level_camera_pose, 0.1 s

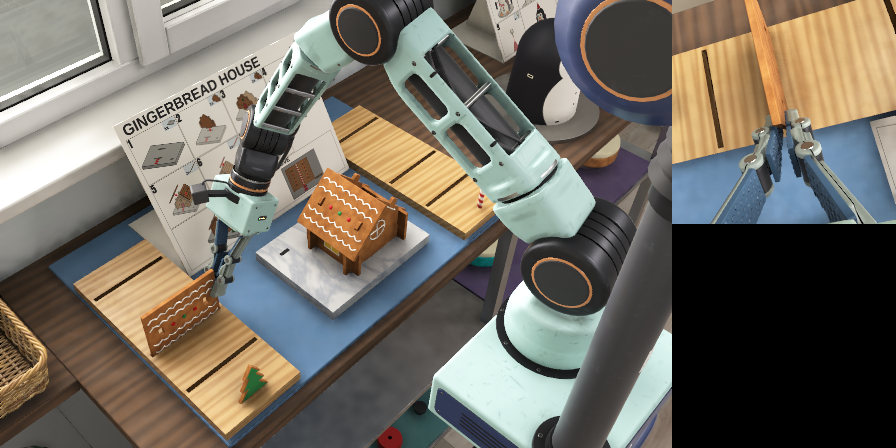R -196 961 814, -33 88 -34, -72 0 70, 6. Base. Camera 1052, 0 71 70, 100 0 0
R451740454467588466428500570006 B500500500

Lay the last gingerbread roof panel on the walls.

R451739454467588466428500570000
